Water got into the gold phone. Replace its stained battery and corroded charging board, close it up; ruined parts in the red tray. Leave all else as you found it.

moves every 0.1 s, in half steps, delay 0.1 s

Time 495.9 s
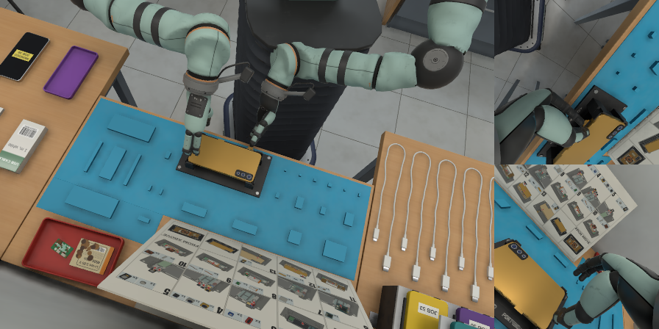C568 R485652324500600500470500405060t513503604i518575605m504576605e429617386 L515669330456506410505401491000t513469604i513451605m506463562e594612348

L499496496
L502498498
L502498498
Lt500501501
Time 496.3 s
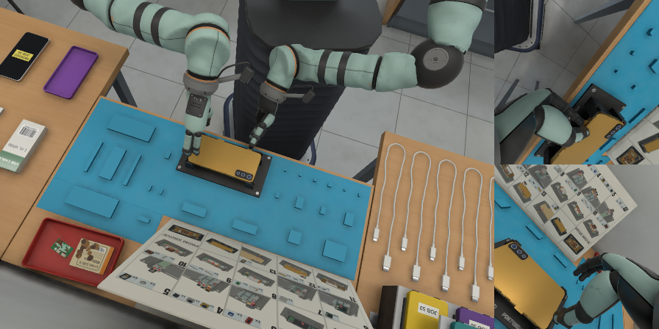C568 R485652324500600500470500405060t513503604i518575605m504576605e429617386 L514669329456506410505401491000t513469604i513452605m506463562e594611348

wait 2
Li500499501
hold
R500496502 L502496500t500502500i499496501
R502488502 L503496505t500508499i499489500
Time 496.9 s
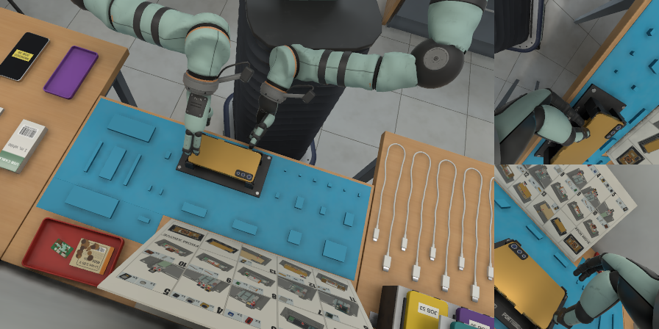C568 R485652324500600500470500405060t513503604i518575605m504576605e429617386 L514669329456506410505401491000t513470605i513452606m506463562e594611348

R502480502 L507496515t500511500i499483500
R502484502 L519490529i500489500
L531484536i500496500
L546474531
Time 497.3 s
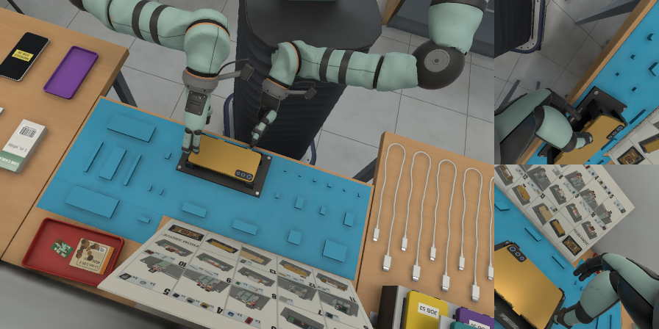C568 R485650324500600500470500405060t513503604i518575605m504576605e429616386 L517668333456506410505401491017t513480605i513438606m506463562e597613348

L560464521
L569460515
R500496502 L570460511e561482488
L568460511e559478491
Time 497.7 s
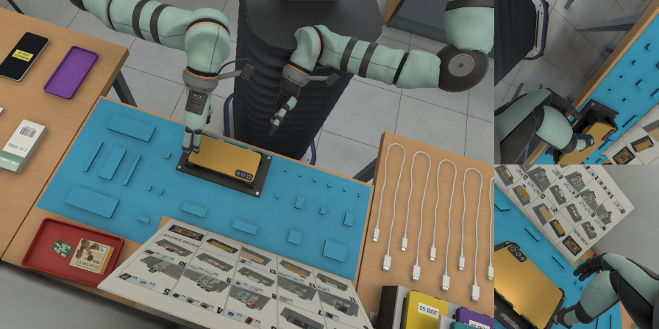C568 R485650324500600500470500405060t513503604i518575605m504576605e429616386 L530661338456506411505401491018t512481605i513439606m506463562e611610346

L564462512e556480495
L554468510e547484498
L539476508
L519486504
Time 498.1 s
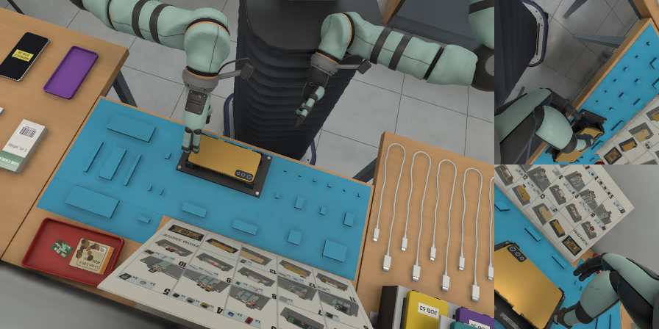C568 R485650324500600500470500405060t513503604i518575605m504576605e429616386 L543654340456506411505401491018t512481605i513439606m506463562e622606345

L506494501
hold
hold
hold
hold
